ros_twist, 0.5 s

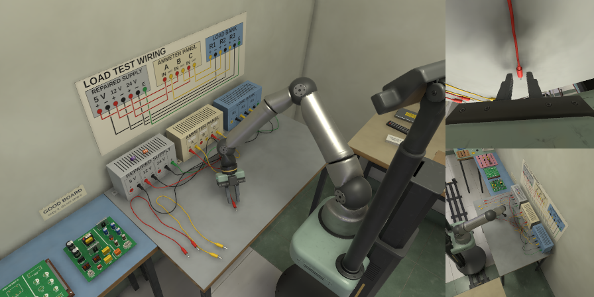R 421 168 830, -43 26 -87, -52 -85 0, 26. Base. Camera -112 799 1868, 51 -54 -67, -73 -68 -1

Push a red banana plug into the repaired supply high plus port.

twist: {linear: {x: -0.007, y: 0.004, z: -0.024}, angular: {x: 0.00, y: 0.00, z: 0.00}}
gripper: {position: 0.026}
cmd_vel: {linear: {x: 0.000, y: 0.000}, angular: {z: 0.000}}
